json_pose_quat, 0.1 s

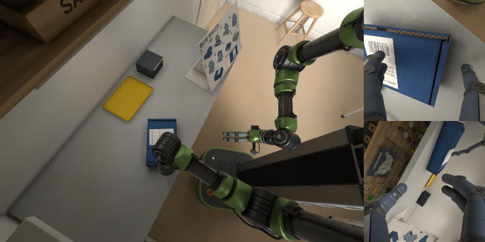R 254 -112 895, 90 0 -44, 39 49 78, 60, tips 0 -39 146, 12 38 146, -12 38 147. L 516 40 866, 7 -33 -94, -20 92 -34, 126, tips 0 75 145, 12 -74 147, -12 -74 147. Base. Camera 492 170 1617, -2 -39 -92, -98 -17 9
{"right": {"position": [0.254, -0.112, 0.895], "rotation": [0.455, 0.430, 0.732, 0.267], "gripper": 0.060, "thumb": [0.000, -0.039, 0.146], "index": [0.012, 0.038, 0.146], "middle": [-0.012, 0.038, 0.147]}, "left": {"position": [0.516, 0.040, 0.866], "rotation": [0.018, -0.103, 0.979, -0.173], "gripper": 0.126, "thumb": [0.000, 0.075, 0.145], "index": [0.012, -0.074, 0.147], "middle": [-0.012, -0.074, 0.147]}, "base": [0.000, 0.000, 0.000]}

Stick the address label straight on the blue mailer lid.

{"right": {"position": [0.255, -0.112, 0.895], "thumb": [0.000, -0.040, 0.146], "index": [0.012, 0.037, 0.147]}, "left": {"position": [0.534, 0.080, 0.866], "rotation": [0.019, -0.107, 0.979, -0.172]}}
